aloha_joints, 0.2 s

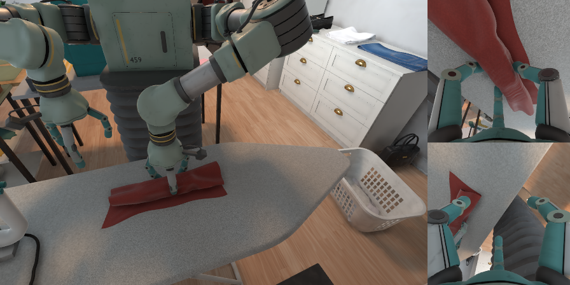R joints 108 39 -103 128 -109 96 46, 379 -152 1021, -1 0 -100, -98 -20 0, 109, tips 0 -63 147, 54 32 147, -54 31 147. L joints 105 16 -123 112 -105 69 85, 422 55 914, 0 0 -100, 97 22 0, 54, tips 0 35 146, 30 -18 146, -29 -18 146. Torso joints 391. Base. Camera 822 126 1394, -75 9 -66, 10 99 1
[1.838, 0.282, -2.139, 1.962, -1.840, 1.207, 1.482, 0.38, 0.000, 0.035, 0.146, 0.030, -0.018, 0.146, -0.029, -0.018, 0.146, 1.881, 0.680, -1.800, 2.237, -1.907, 1.679, 0.800, 0.77, 0.000, -0.063, 0.147, 0.054, 0.032, 0.147, -0.054, 0.031, 0.147, 0.391, 0.000, 0.000, 0.000]

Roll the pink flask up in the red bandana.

[1.837, 0.283, -2.140, 1.960, -1.840, 1.206, 1.480, 0.23, 0.000, 0.026, 0.144, 0.021, -0.012, 0.144, -0.020, -0.012, 0.143, 1.881, 0.680, -1.800, 2.236, -1.906, 1.679, 0.799, 0.77, 0.000, -0.062, 0.147, 0.054, 0.032, 0.147, -0.054, 0.031, 0.147, 0.391, 0.000, 0.000, 0.000]
